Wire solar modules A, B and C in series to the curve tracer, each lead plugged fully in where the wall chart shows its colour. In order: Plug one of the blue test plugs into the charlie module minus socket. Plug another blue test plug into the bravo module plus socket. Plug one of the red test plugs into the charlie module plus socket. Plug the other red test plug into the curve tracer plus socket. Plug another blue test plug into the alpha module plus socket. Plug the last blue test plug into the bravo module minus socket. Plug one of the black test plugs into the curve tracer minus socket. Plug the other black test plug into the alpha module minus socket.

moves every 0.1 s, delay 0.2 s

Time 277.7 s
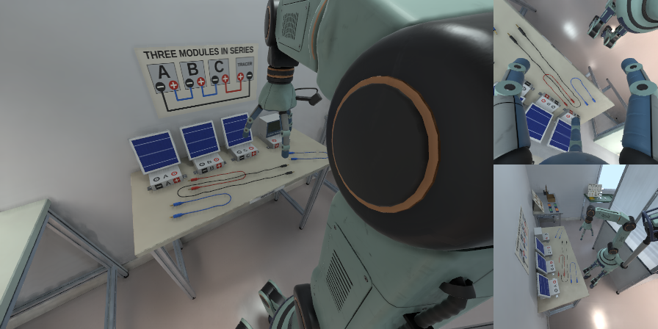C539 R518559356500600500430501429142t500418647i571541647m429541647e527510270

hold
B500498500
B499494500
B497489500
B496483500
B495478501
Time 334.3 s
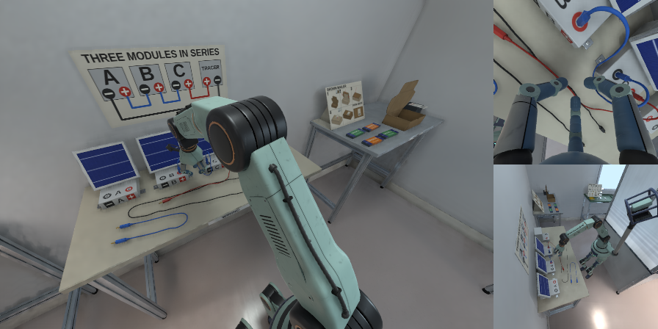C539 R438621387486598516570498571030t500477647i520512647m479511647e498533312

R478508483475503518500
R480509485476502519500
R482509486477502519500
R484510488478502517500
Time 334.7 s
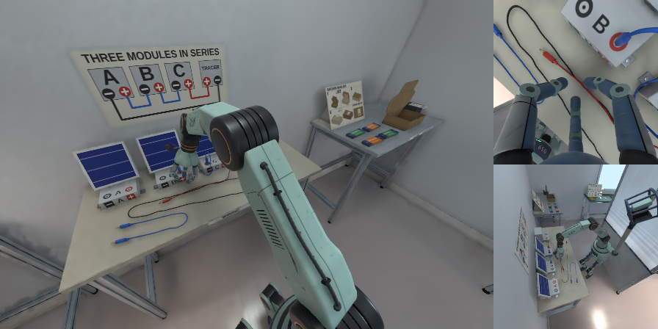C539 R428624379462591482568540561030t500477647i520512647m479511647e497541321

R487510491482502514500
R489512492487501510500
R492512493492500506500
R495508495
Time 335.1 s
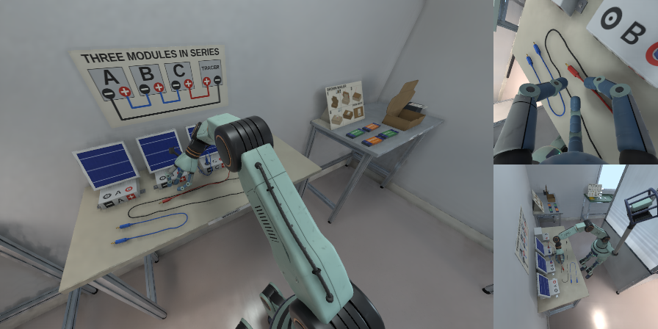C539 R421628373445574461559567545030t500477647i520512647m479511647e496549328

hold
hold
hold
R497504497t500503499i496498499m504498499
R493509492500501500500t500508497i491495496m509495496
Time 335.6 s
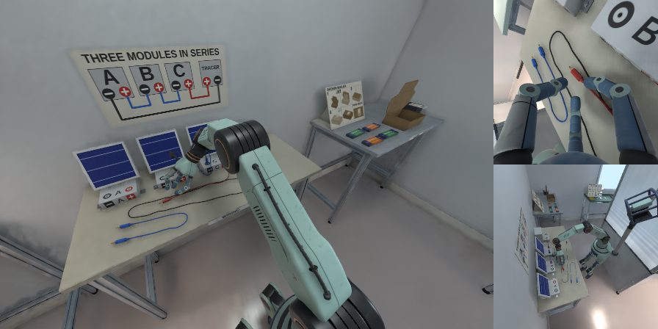C539 R420630372443571459557570543030t500477647i520512647m479511647e495550329

R490512489500502500500t500504498i496498498m504498498
R488513489500502500500t500507497i492495496m508496496
R489513491t500497502i503502502m497502502
R491511493500501500500
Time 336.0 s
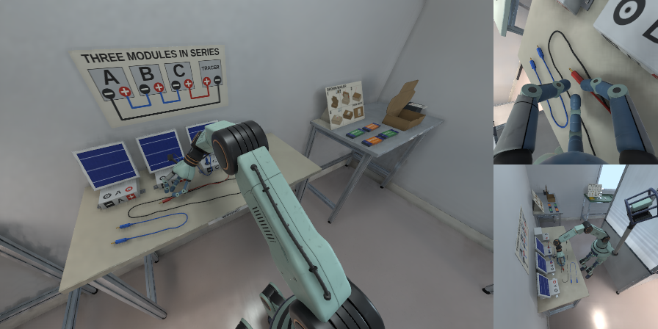C539 R417634368442571460558570542017t500483645i514508644m485508644e493551328

R493509495i505503503
R495506497
R498504498
R500504499t500501500i499500500
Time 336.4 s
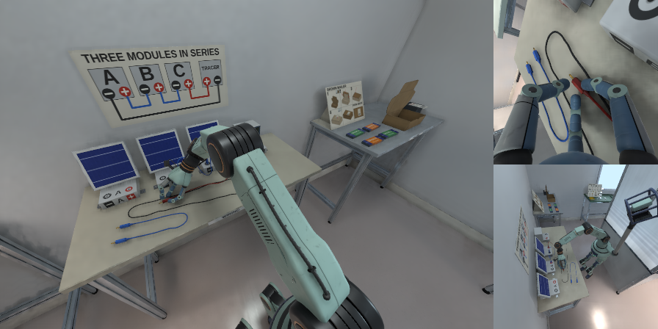C539 R413639366442571460558570541023t500480647i517510646m483510646e491552327

R500504500t500505498i495498498m505498498
R500505500t500504500i496500501m503498501
Rt500501500i499502501m501499500
R500503499t500508497i489497496m510494495
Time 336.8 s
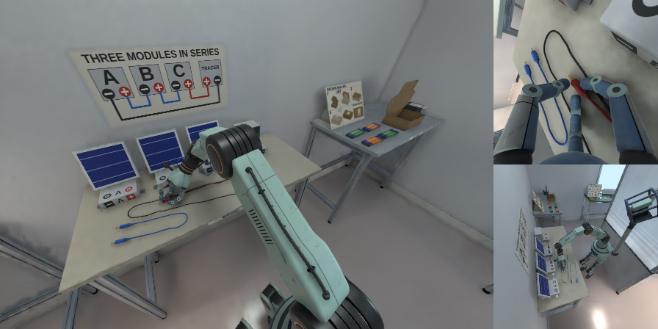C539 R413640365442571461558570541018t500483646i515506645m485509646e491552327

Rt500519490i478491486m522488486
Rt500519490i478491486m522488486
Rt500520487i471488478m529485477
Rt500522485i468486474m532484473
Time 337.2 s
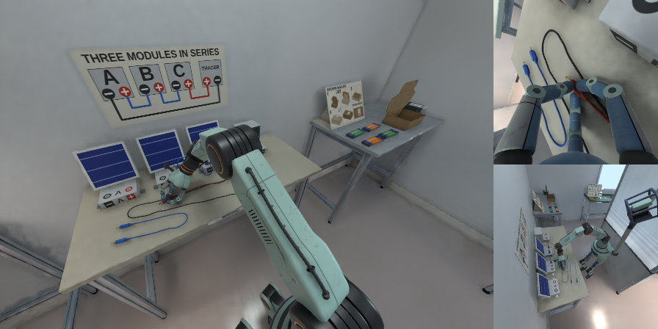C539 R413641365442571461558570541006t500491643i511502643m488505644e491553327

R500502501
Rt500520486
Rt500516488
hold
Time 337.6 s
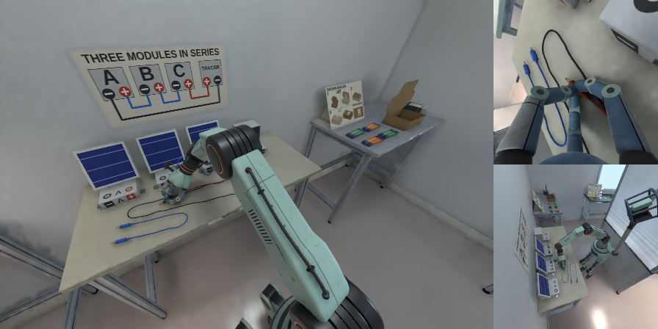C539 R413641365442571460558570541001t500496640i511501644m491503643e491553328

R500500501
R501495501
R503487501502500501500
R512477503506500502500
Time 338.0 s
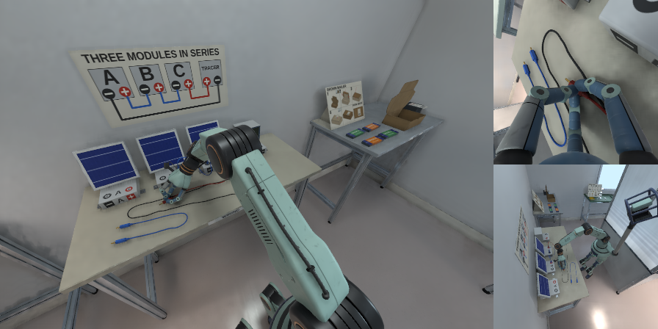C539 R413641365442571460558570541000t500496640i511501644m490503643e491552327

R523472507510499503500
R538473513516497503500
R550478518521496503500
R555482521523496501500
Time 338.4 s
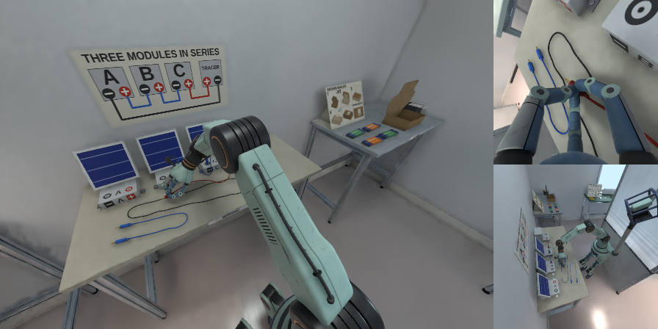C539 R420631368440573468555567550000t500497640i511500644m490503643e499540322

R555486522523496499500
R555489524523496497500
R555491526523495496500
R556492527524495494500
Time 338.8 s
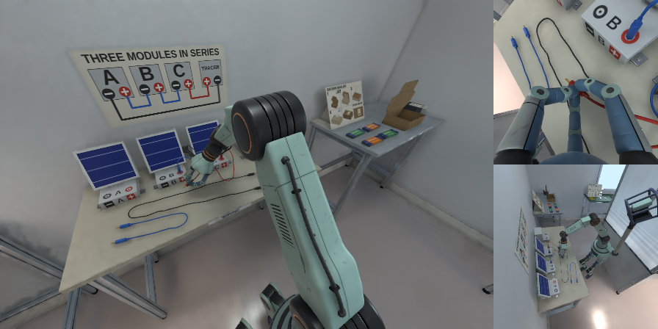C539 R444623378440579491550547573000t500497640i511500644m490503643e511528314

R554492528523495493500
R552493530523494491500
R551494533523493489500
R550494535524491487500
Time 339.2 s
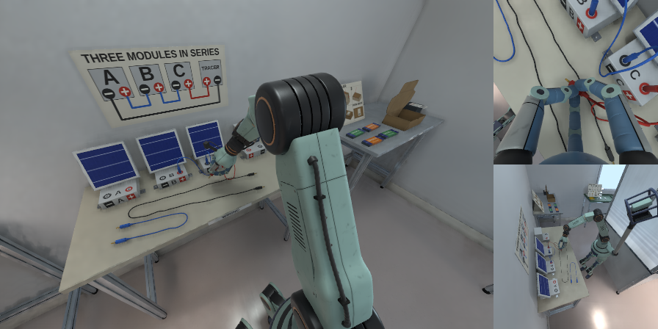C539 R468620390446583515546514588000t500497640i511500644m490503643e519522308

R547494537523490485500
R543495540523490483500
R538496542522489482500
R532497544521487482500
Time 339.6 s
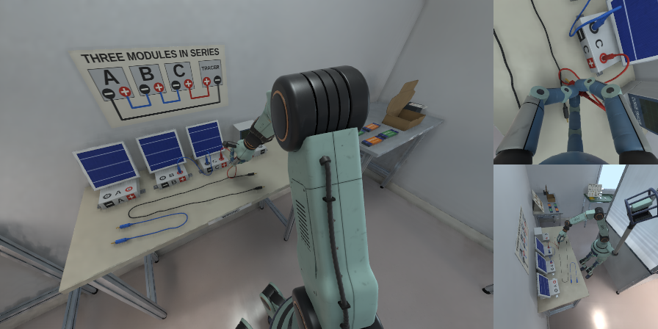C539 R490617406458583538532475591000t500497640i511500644m490503643e523522308

R525499545520487482500
R517501547519487481500
R509503549518486481500
R501507546515487483500
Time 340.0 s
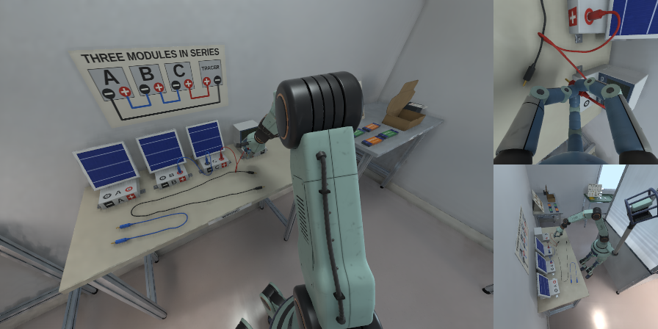C539 R503616426471578555504443582000t500497640i511500644m490503643e524526316

R495510540512490487500
R493511529507494493500
R494511518
R496507509
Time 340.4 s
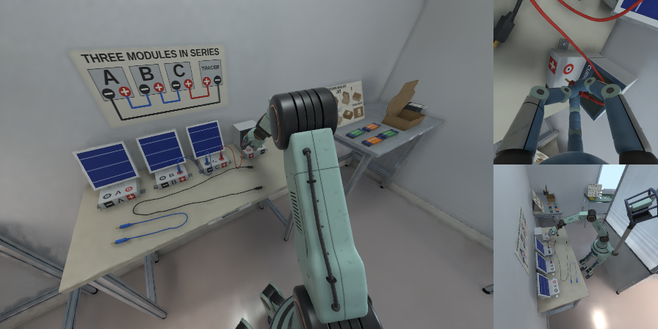C539 R504619444477572565476431568000t500497640i511500644m490503643e523535327

hold
hold
hold
hold
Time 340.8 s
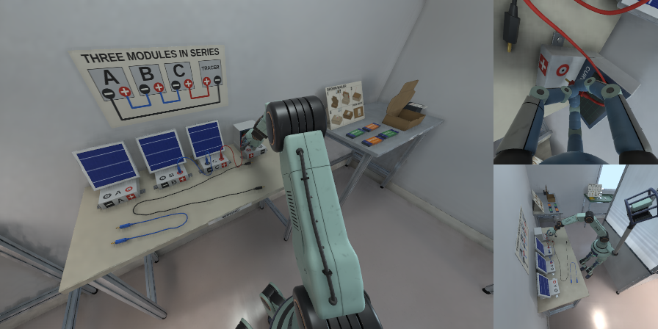C539 R503621447477572566475430567000t500497640i511500644m490503643e522537329

hold
R499503499501505507500
R498505498502509512500
R499505498502509512500
R500505498502507509500
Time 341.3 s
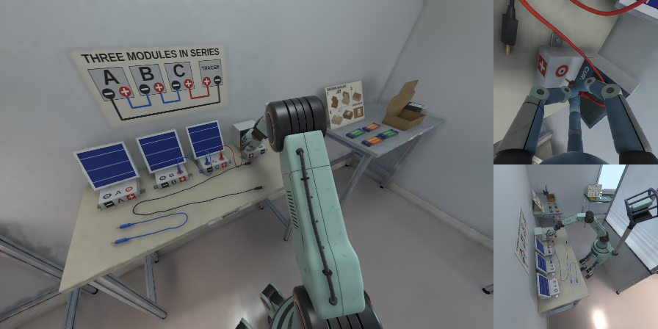C539 R503622447476569568484428568000t500497640i511500644m490503643e522537328

R501507499501505505500
R500507500500502503500
R500506501
R501504503
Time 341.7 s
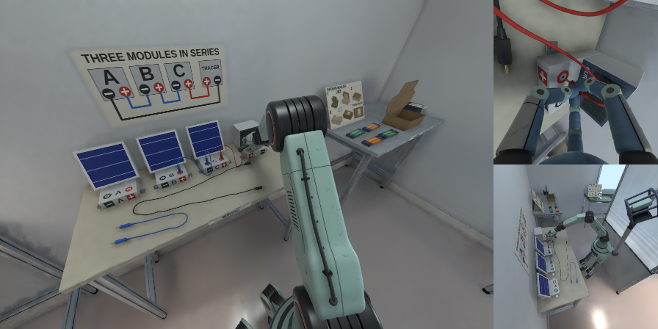C539 R502624447475565571498426567000t500497640i511500644m490503643e522537329

hold
hold
R500501501
R500502501
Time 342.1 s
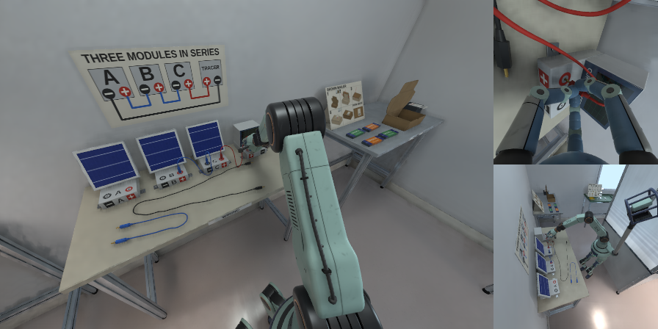C539 R503625447474565571499426567000t500497640i511501644m490503644e522538330

hold
hold
hold
hold
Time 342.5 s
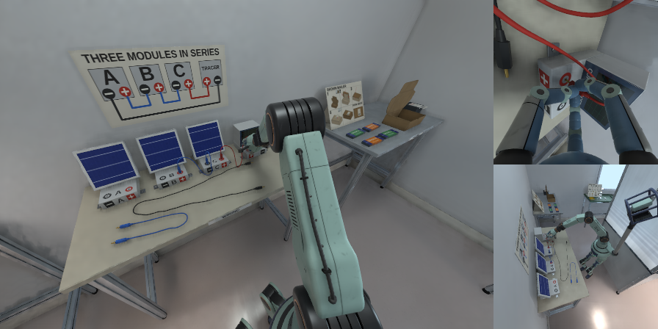C539 R502626447474565571499426567000t500497639i511501644m491504644e522538330

R500501500
R500502500
hold
hold
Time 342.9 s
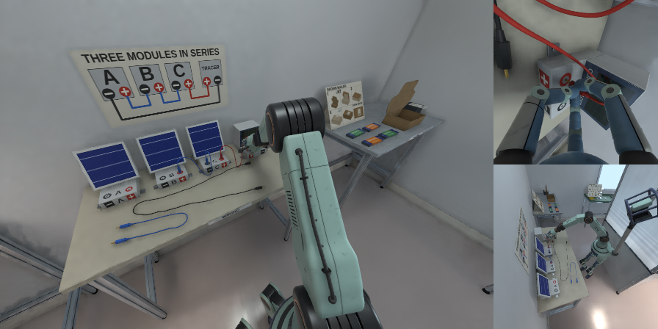C539 R502626447474565571499426567000t500498639i511501644m491504644e522538330

hold
R501504500500500501500
R502508500
R502510500499500501500
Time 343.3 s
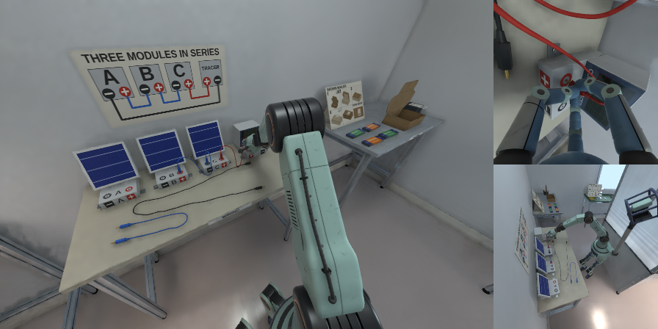C539 R502627447473565572499426567000t500498639i511501644m491504644e522538330

R502511500
R501511499t500513491i468487472
R500511499
R501512499
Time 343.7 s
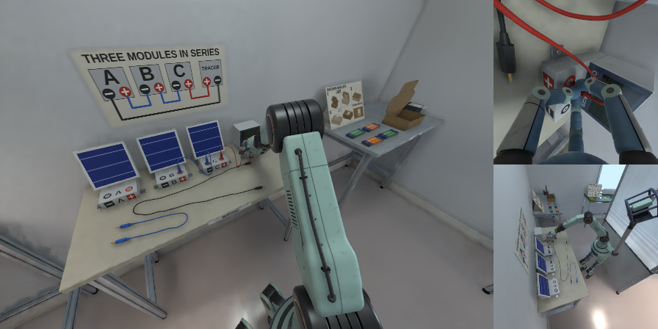C539 R503629447472564571500426567000t500501637i512501645m492507644e522539332

R502512500t500510493
hold
hold
R501504500t500508494i468486472m527480475
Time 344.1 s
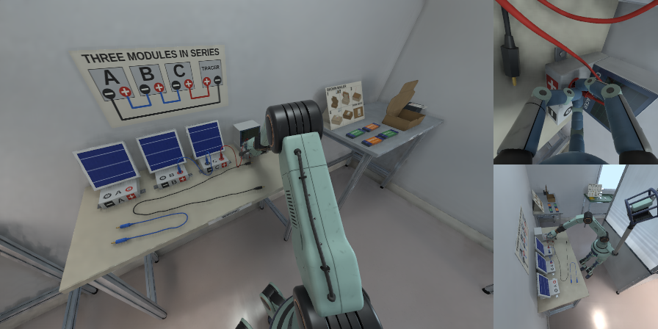C539 R503631447472564572500425567001t500502637i512501645m492508644e523540332

R501502500t500501499i476490481m520485483
R501500500t500487506i494500495m503495497
R501499500t500477509i507508501m489503502
R501498500t500477509i509512502m487505504
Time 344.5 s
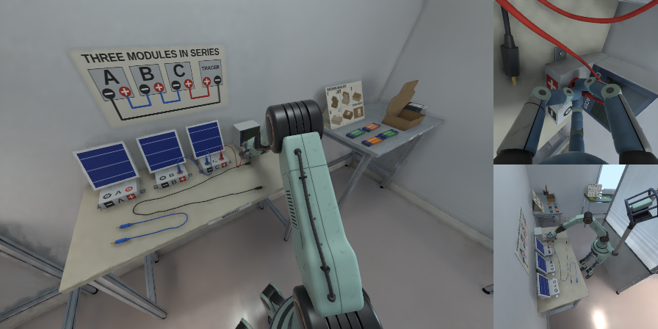C539 R503630447472565571500426567000t500499638i512500645m492507643e523540331

R501496499t500486505i511511503m486507504
R501497497t500488505i507510502m494503502
R502496496t500488504i502505501
R503492493t500488504i498501500m501500500
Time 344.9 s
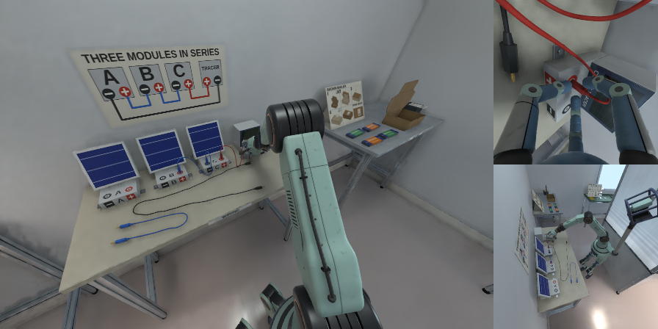C539 R503629446473565571500426567027t500483644i522512647m479512647e523539331

R504489489t500490503i498498500
R501485480499502502500t500494502
R496482472497503505500t500501500
R486485466493505511500t500505499
